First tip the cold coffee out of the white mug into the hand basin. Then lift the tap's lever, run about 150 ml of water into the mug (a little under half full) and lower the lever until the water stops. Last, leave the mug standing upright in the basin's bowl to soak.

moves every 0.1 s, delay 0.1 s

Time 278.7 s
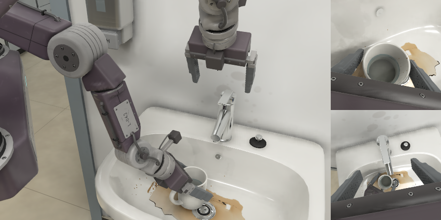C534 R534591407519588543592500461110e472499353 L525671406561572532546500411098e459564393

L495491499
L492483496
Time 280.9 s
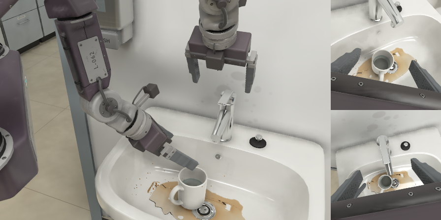C534 R534591407519588543592500461110e472499353 L512635399561572532546500411110e452525387

hold
hold
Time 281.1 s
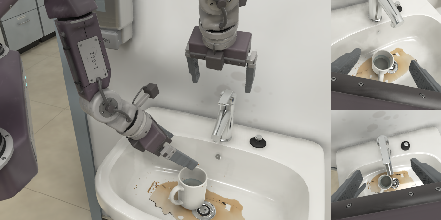C534 R534591407519588543592500461110e472499353 L512635399561572532546500411110e452525387

hold
hold
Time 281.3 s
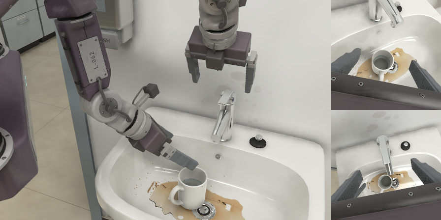C534 R534591407519588543592500461110e472499353 L512635399561572532546500411110e452525387

done
